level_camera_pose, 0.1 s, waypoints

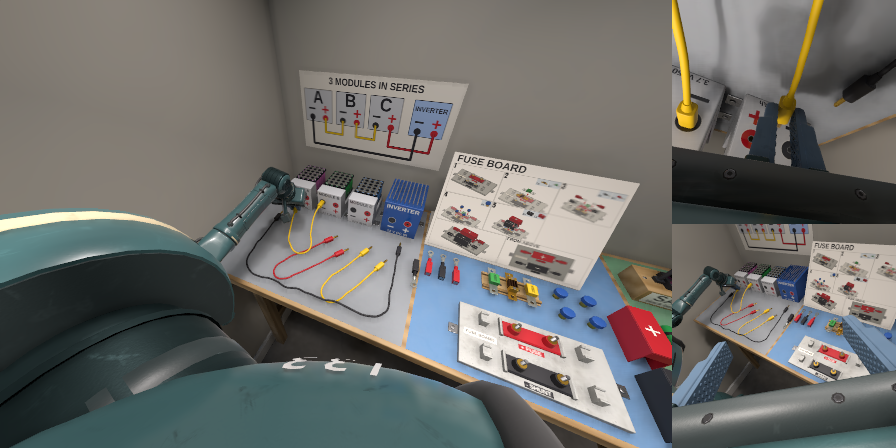R 404 86 -64, -26 40 88, 96 2 28, 110. L -147 509 636, 8 85 52, -99 1 13, 14. Base. Head 34 43. Camera 566, 0 68 73, 100 0 0
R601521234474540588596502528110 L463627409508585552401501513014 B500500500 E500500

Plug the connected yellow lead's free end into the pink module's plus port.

L465625408515585550404501528000 E498500
